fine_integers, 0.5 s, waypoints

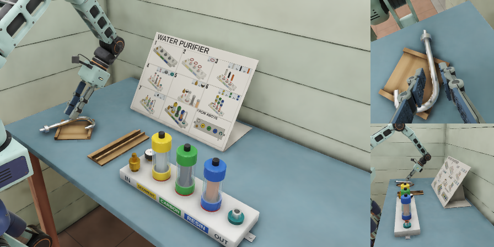R 382 154 893, -63 10 -77, 15 99 0, 29. Base. Camera -163 -768 1471, 68 52 -52, 63 -78 4
38248,15386,89340,-1900,-24374,-692,2894,0,0,0

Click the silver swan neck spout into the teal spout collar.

38199,15353,87090,-1902,-24383,-713,2894,21,-4,0
